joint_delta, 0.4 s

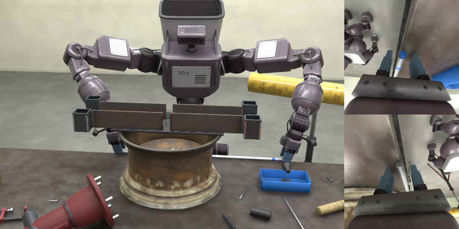R joints 107 88 -122 119 -85 37 -42, 532 -336 825, 2 23 -97, -100 8 0, 42. L joints 99 88 -113 99 -64 45 -79, 592 423 822, -2 -25 -97, 100 -7 0, 42. Torso joints 162. Camera 2212 -42 1658, -93 -3 -36, -3 100 0

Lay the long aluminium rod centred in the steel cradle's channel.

R487489500490494488502500 L487489501490502490495500
